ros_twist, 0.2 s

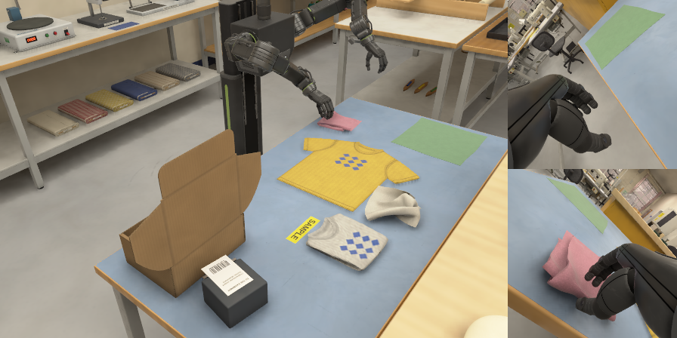R 465 -98 24, 25 0 -97, 97 0 25, 26, tips 13 20 105, 18 59 106, 3 59 106, -12 59 104, -25 60 93. L 526 189 152, 0 0 -100, -100 0 0, 40, tips 13 -13 105, 17 -65 106, 3 -66 106, -11 -66 102, -23 -68 92. Base. Camera 1368 -1589 882, -56 63 -55, 76 65 -4

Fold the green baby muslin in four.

right_twist: {linear: {x: -0.015, y: 0.003, z: 0.001}, angular: {x: 0.00, y: 0.03, z: 0.00}}
right_gripper: {position: 0.040}
right_thumb: {thumb_x: 0.000, thumb_y: 0.000, thumb_z: 0.000}
right_index: {index_x: 0.000, index_y: 0.000, index_z: 0.000}
right_middle: {middle_x: -0.001, middle_y: 0.022, middle_z: -0.005}
right_ring: {ring_x: 0.003, ring_y: 0.007, ring_z: -0.002}
right_little: {little_x: 0.004, little_y: 0.006, little_z: 0.000}
left_twist: {linear: {x: 0.000, y: 0.000, z: 0.000}, angular: {x: 0.00, y: 0.00, z: 0.00}}
left_gripper: {position: 0.039}
left_thumb: {thumb_x: 0.000, thumb_y: 0.000, thumb_z: 0.000}
left_index: {index_x: 0.000, index_y: 0.000, index_z: 0.000}
left_middle: {middle_x: 0.000, middle_y: 0.000, middle_z: 0.000}
left_ring: {ring_x: 0.000, ring_y: 0.000, ring_z: 0.000}
left_little: {little_x: 0.000, little_y: 0.000, little_z: 0.000}
cmd_vel: {linear: {x: 0.000, y: 0.000}, angular: {z: 0.00}}
